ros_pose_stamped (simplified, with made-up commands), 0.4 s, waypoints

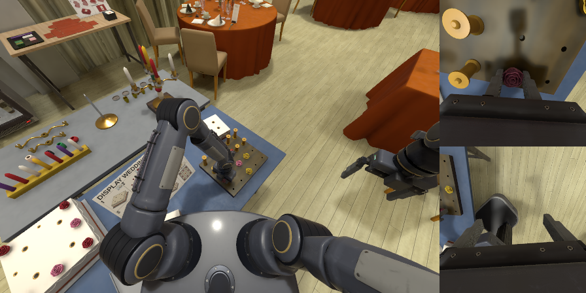R 199 -438 380, 0 0 -100, -57 -82 0, 110. L 378 -33 16, 0 0 -100, -59 -81 0, 34. Base. Head -1 56. Camera 43 -4 829, 56 -1 -83, -3 -100 0
right_pose: {position: {x: 0.1987, y: -0.4380, z: 0.3805}, orientation: {x: -0.954, y: 0.299, z: 0.000, w: 0.000}}
right_gripper: {position: 0.1100}
left_pose: {position: {x: 0.3784, y: -0.0335, z: 0.0157}, orientation: {x: -0.951, y: 0.309, z: 0.001, w: 0.000}}
left_gripper: {position: 0.0337}
base: {forward: 0.0000, left: 0.0000, turn_left: 0.000}
head: {pan: -0.026, tilt: 0.977}

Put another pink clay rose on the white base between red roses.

right_pose: {position: {x: 0.1987, y: -0.4378, z: 0.3805}, orientation: {x: -0.954, y: 0.299, z: 0.000, w: 0.000}}
left_pose: {position: {x: 0.3772, y: -0.0304, z: 0.0444}, orientation: {x: -0.951, y: 0.309, z: 0.001, w: 0.000}}
left_gripper: {position: 0.0289}
base: {forward: -0.0001, left: -0.0001, turn_left: 0.000}
